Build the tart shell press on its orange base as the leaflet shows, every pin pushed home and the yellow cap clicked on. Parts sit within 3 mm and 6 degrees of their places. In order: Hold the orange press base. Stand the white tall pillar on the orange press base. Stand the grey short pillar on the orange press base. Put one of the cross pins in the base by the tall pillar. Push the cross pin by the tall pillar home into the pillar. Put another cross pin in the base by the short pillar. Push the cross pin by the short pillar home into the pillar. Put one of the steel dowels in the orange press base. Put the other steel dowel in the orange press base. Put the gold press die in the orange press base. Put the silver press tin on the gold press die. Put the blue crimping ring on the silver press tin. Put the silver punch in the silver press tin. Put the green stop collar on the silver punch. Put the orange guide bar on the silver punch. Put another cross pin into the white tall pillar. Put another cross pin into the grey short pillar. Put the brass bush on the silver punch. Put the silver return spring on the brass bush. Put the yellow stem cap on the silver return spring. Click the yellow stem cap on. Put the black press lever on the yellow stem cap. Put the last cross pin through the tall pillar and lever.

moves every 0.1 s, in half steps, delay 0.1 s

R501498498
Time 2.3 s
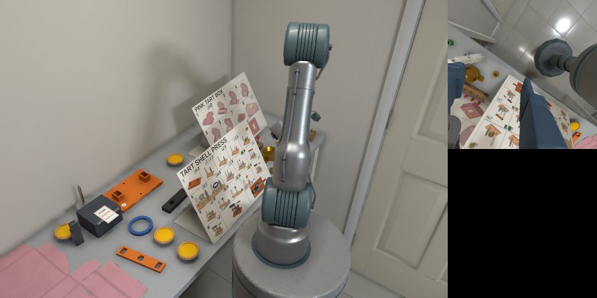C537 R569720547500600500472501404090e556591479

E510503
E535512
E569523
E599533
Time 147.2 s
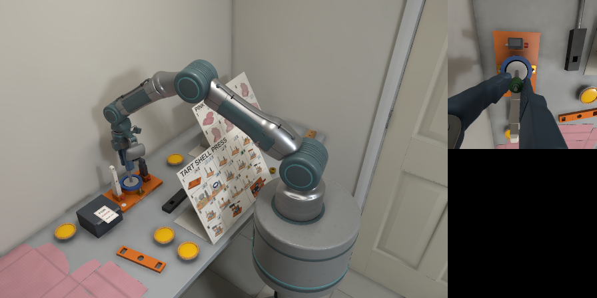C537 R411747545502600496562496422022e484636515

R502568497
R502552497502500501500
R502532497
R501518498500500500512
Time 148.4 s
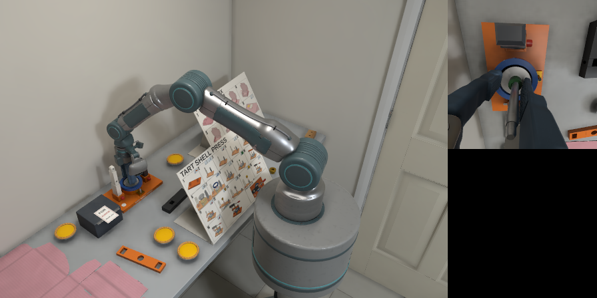C537 R412760545503600497562496422054e482640515

R506400482505482504500
R508388478511466506500
R504392471516452506500
R499406462517444506500
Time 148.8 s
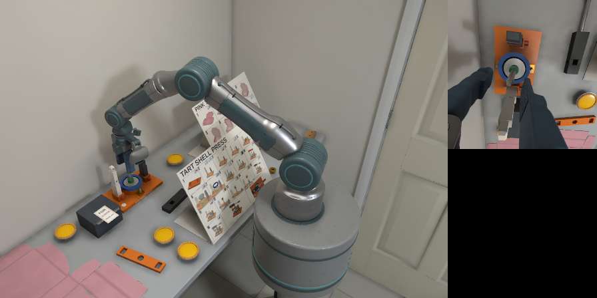C537 R413739541499600503575503434054e490623508

R497430448515442503500
R500454436513440501500
R502478426510440497500
R505494418509440495500
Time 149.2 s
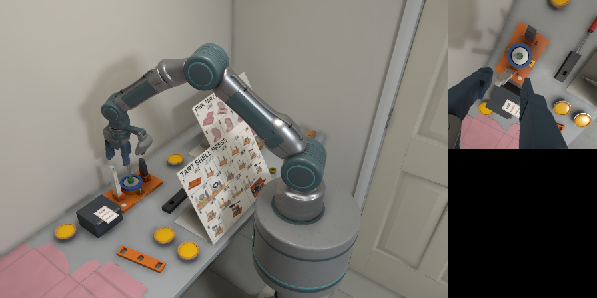C537 R412726531493599511594510468054e495614500

R510510409509440494500
R516522406507440491500
R521532404504440488500
R526540403502440486500
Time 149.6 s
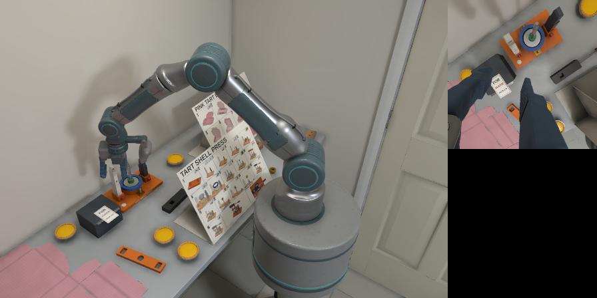C537 R415729510493599515598504519054e496611487

R533546401501440486500
R540550402499442485500
R548554405498444483500
R552558409497448483500
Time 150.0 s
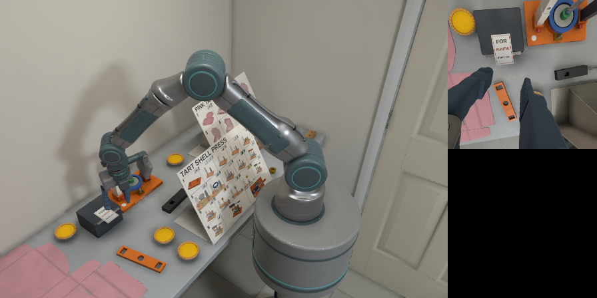C537 R422740488497599514580494560054e493613477

R553564416496452486500
R552568425495456489500
R544574439494464492500
R532576454494472494500
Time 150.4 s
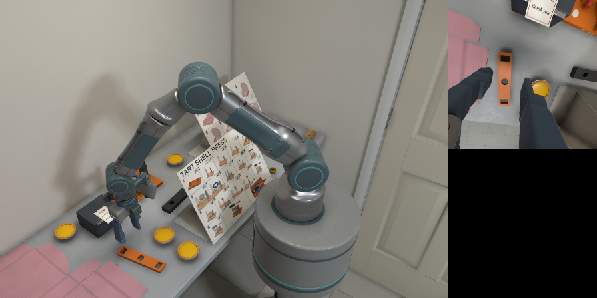C537 R431753472503599512556488582054e490616470

R520562474495482499500
R509540491496490500500
R504516500
hold
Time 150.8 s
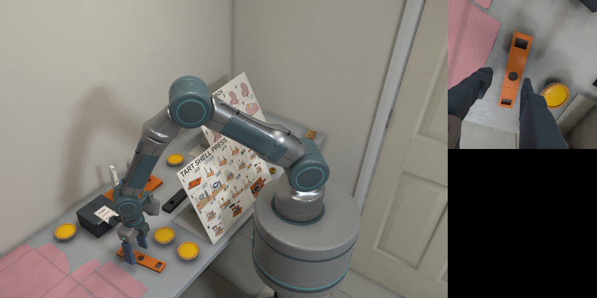C537 R435766465503599510542490590054e485623467

hold
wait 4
R502496504
hold
hold
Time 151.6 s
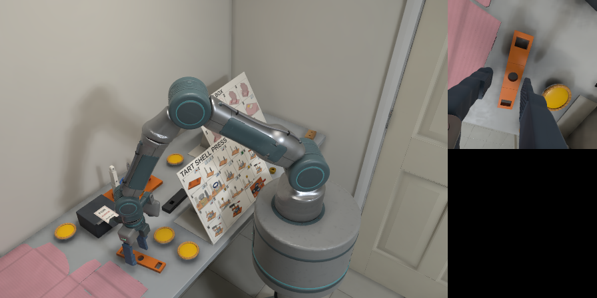C537 R435767466503600509542490590054e485624467

hold
R503510501
R504524503
R504534503500498500500
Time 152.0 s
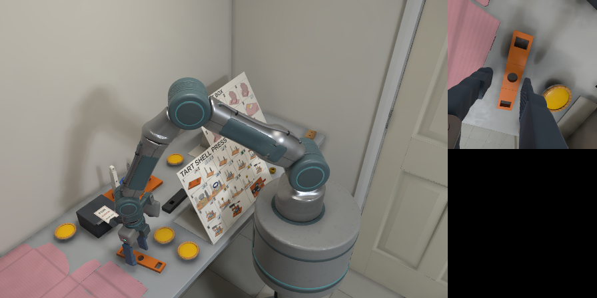C537 R435770466504600509542490590054e483625467

R504536503
R503528501
R502516499500500500460
R502504499498500501460
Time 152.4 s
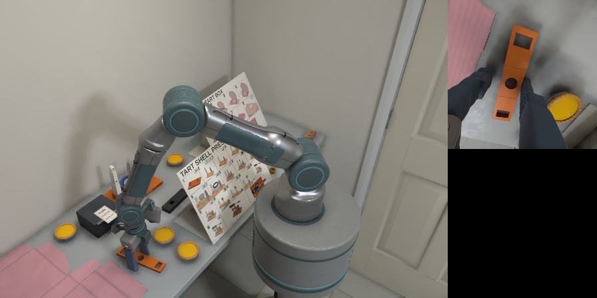C537 R435776466504599509541490591053e480630466

R503500501498500501460
R503498503501500502462
R503496501
R503488501500502500500
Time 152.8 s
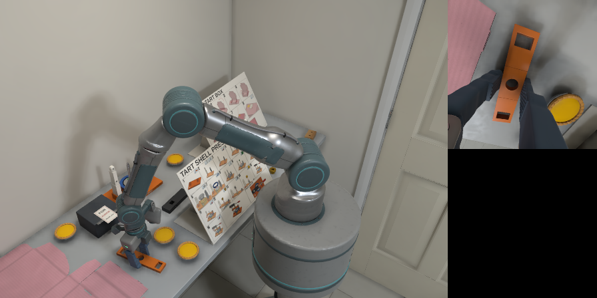C537 R435776466503600509541490591038e480630466

R502472504498506501500
R501446511498520501500
R497422521496534500500
R494406544495548498500
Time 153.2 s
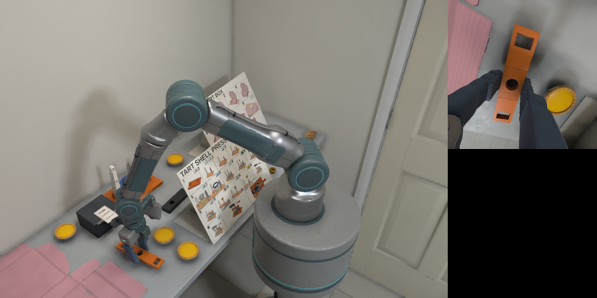C537 R435769467504600508550491586038e483626468

R491400563494558499500
R490404577494564499500
R488412586496566499500
R485420595497564498500
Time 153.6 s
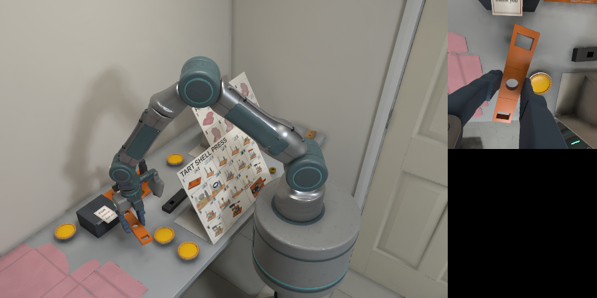C537 R432746484506600500586494551038e493613481

R484428599498562496500
R483436604499562497500
R482440609501562496500
R480446612503562496500
